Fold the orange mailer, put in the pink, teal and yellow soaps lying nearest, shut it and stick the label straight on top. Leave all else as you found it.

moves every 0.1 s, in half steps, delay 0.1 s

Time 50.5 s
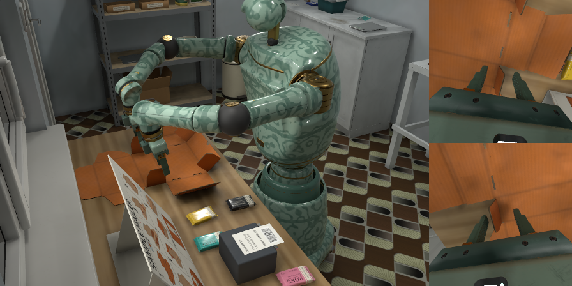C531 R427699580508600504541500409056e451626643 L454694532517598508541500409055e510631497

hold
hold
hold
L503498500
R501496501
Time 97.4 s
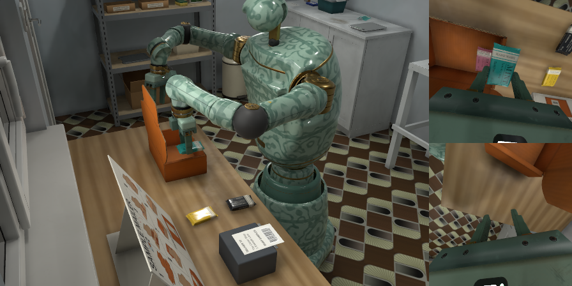C531 R438677618498599485444486418042e464627695 L472680543505600502538500407049e518626488

R459476471461532460496 L475502566
R460472470460532458500 L479502559
R460472470458532460496 L479504556
R459472471460532461500 L480508552
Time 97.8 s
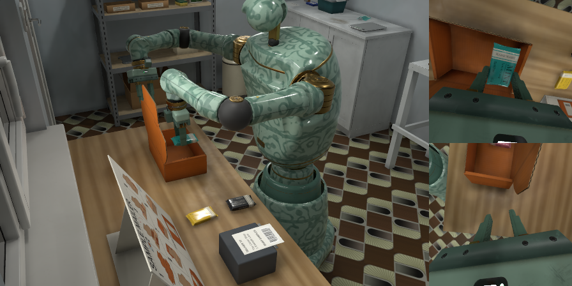C531 R430673612518589459424486436034e463631694 L467681556505600502538500407049e511626496

R457472473461530460496 L483512546
R457470473463530461500 L484516539
R460472475465528464500 L486518533
R474482484476518479500 L493512520
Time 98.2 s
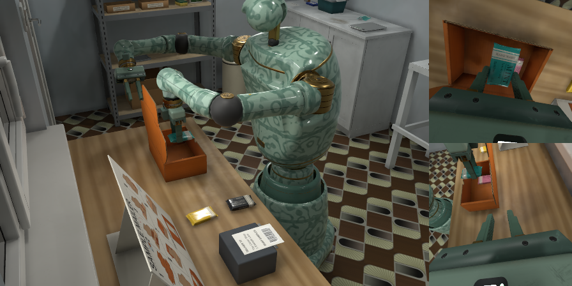C531 R421667606529567432409497458030e461636691 L463684565505600502538500407049e506628506

L499504507
L503498500500500500500
hold
L500498500
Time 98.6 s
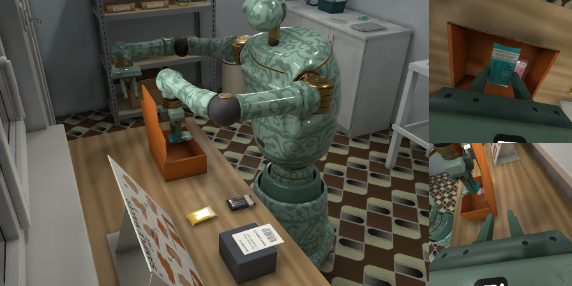C531 R419665605529560425407500463030e461639690 L463685567505600502538500407049e505629508

hold
L501524501e500524500
R503498500 L501570501
L501590501
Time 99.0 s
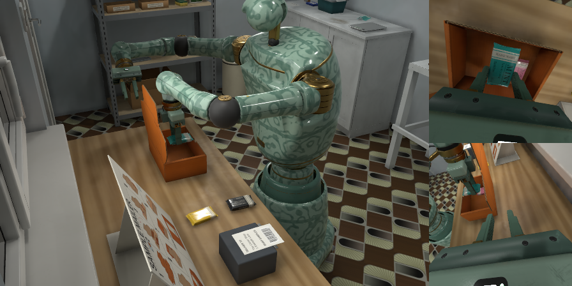C531 R419665605529560425407499463030e461639690 L462689567505600502538500407049e504631508

L503578503
L503558503
L503542500
L501524499
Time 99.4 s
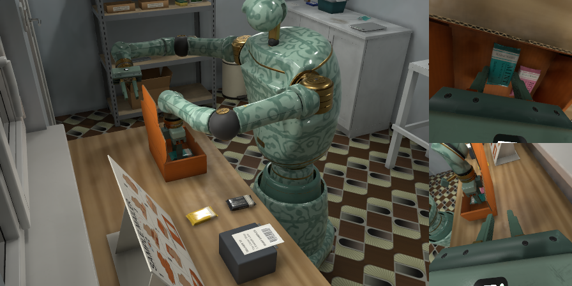C531 R419665605529560425407499463030e461639690 L463706567505600502538500407049e505643509

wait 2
L501500501
hold
L501500501500500500510
L503500500500500500506
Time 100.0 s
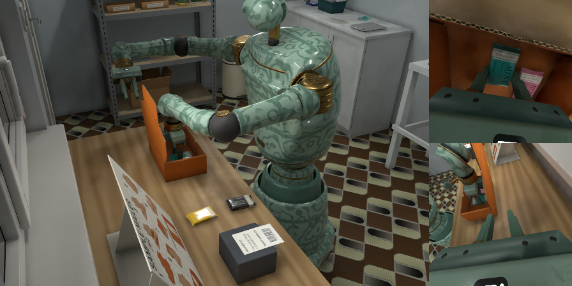C531 R419666605529560425407499463030e461639690 L462707567505600502538500407049e505643509

hold
L500500500
L500472500
L501420499
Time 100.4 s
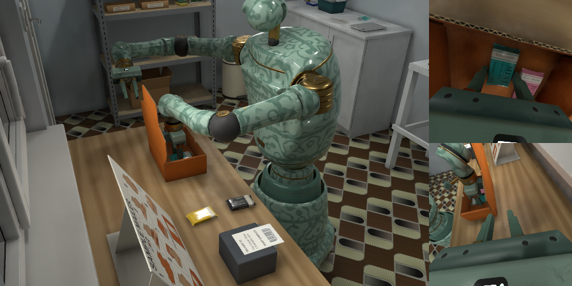C531 R419666605529560425407500463030e461639690 L463707567505600502538500407055e505642509

L503394494500500500503e501442487
L505404491
L510432477499500504500
L518460457496498510500
